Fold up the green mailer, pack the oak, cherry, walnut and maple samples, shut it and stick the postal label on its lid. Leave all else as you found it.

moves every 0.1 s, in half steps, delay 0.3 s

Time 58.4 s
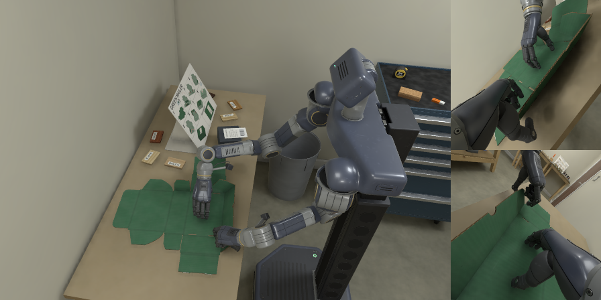C543 R487808494499600499493499400081t515499625i521594626m505594624r487596622l472596606e555768549 L506806448483598510585519451030t516484607i516422607m506456574r490460566l479461559e601772465

Rt500504501i500498500 L478484517500528500500t500499500
Ri500499500 L482486518502528500500
Rt500503501 L484488522502528500500
Rt500503500 L487488528502526500500t500499499e454486399
Rt500502500m499501501e503500506 L487488528500524500500
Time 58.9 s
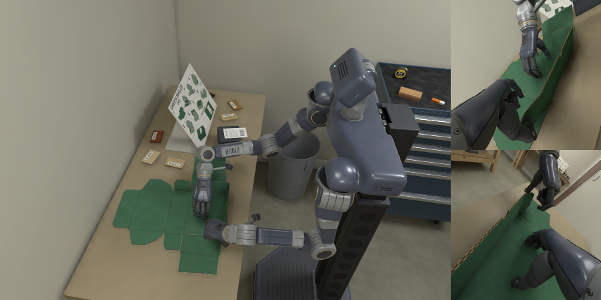C543 R487808494499600499493499400081t515499624i521594626m505594624r487596622l472596606e555768549 L497800452486598512571519432031t516485607i516422607m506456574r490460566l479461559e592782434

L489488529500524500500t500499499
Ri500501500 L493490529500526502500
L497492530502526502500
L500494532502524500500
L502496532500524500500
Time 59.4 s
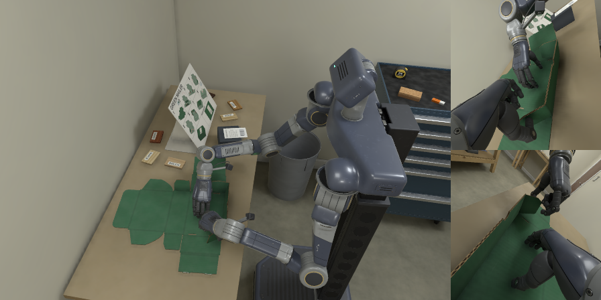C543 R487808493499600499493499400081t515498624i521594626m505593624r487596622l472596606e555767550 L494797459490598516552518417030t516484607i516422607m506456574r490460566l479461559e579778406

L506498532500522496500
L510500531499520492500
L512500531501518492500
L511502529501518492500
L513506527501518490500
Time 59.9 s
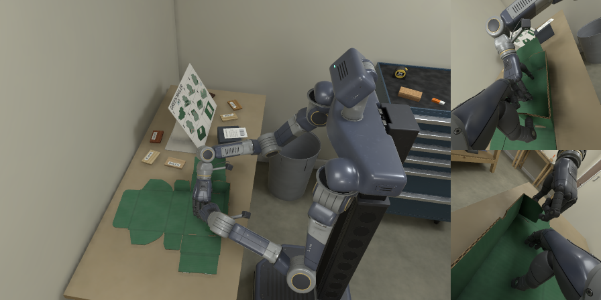C543 R487808493499600499493499400081t515498624i521594626m505594624r487596622l472596606e555767550 L495795467496598518532518407030t516484607i516422607m506456574r490460566l479461559e568774400

L515508524501516488500
L517510524500516486500
L519510526502518486500
L525514527503522492500
L531516525504524498500t501501500
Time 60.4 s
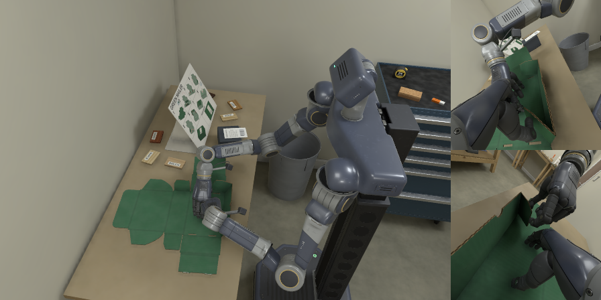C543 R487808493499600499493499400081t515498624i521594626m505594624r487596622l472596606e555767550 L498796474507598518519517403030t516483607i516422607m506456574r490460566l479461559e559771399

L530516519504522500500
L526514513504516500500
L515510506502508500500
L506504501
L502502500
